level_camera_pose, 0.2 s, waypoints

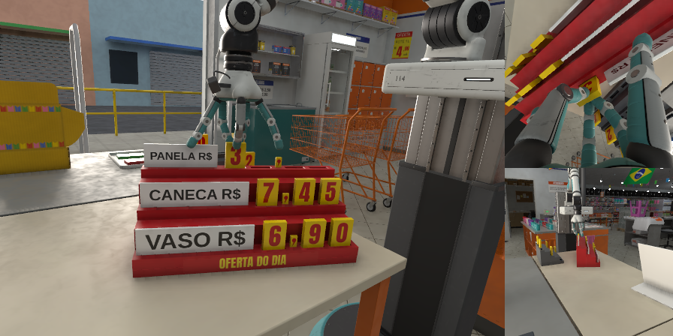R -29 121 664, 1 100 -2, -21 2 98, 8, tips 0 -12 146, 97 -31 142, 7 10 146, -6 9 146, -90 -29 145. Base. Camera 338, 1 26 97, 100 -6 0
R493530416501600498479502598008t500500500i500500500m500500500r500500500l500500500 B500500500

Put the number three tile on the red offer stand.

R493530416501600498478502598007t500499500i501500500m501500500r499500500
